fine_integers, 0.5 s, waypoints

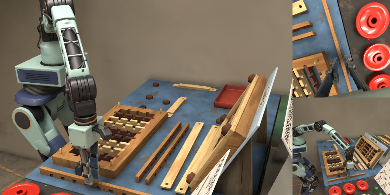R 427 -512 43, 0 0 -100, -12 -99 0, 22. Base. Camera 871 -1296 658, -29 88 -38, 95 30 -3
42676,-51156,4295,-31350,1869,23,2234,0,0,0

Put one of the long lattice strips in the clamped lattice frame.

42882,-51182,2681,-31374,1871,-41,2236,-2,0,0
